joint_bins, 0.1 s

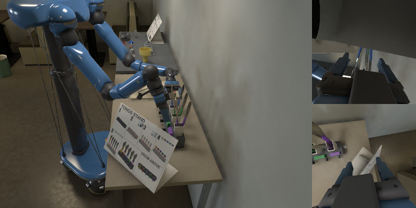R joints 23 43 91 0 -109 -37, 654 -458 330, 38 -16 -91, 20 -95 25, 71. L joints -9 34 56 72 -68 98, 673 -79 194, 23 -93 -29, 97 25 -3, 88. Torso joints 717. Base. Camera 699 -1289 992, -9 81 -58, 99 14 4

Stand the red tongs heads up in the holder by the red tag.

128 128 128 128 128 128 193 135 126 137 119 115 136 239 128 128 128 128
